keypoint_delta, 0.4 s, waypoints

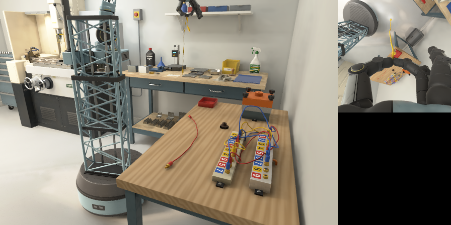R 133 -85 1785, 7 98 -16, 99 -5 14, 0, tips 0 -15 158, 30 95 177, 0 5 162, -30 94 177. Base. Camera 1350, 0 35 94, 100 0 0

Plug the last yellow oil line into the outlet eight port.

R511501464496499501497499499t500505497i500499500m500489493r500500500 B500500532
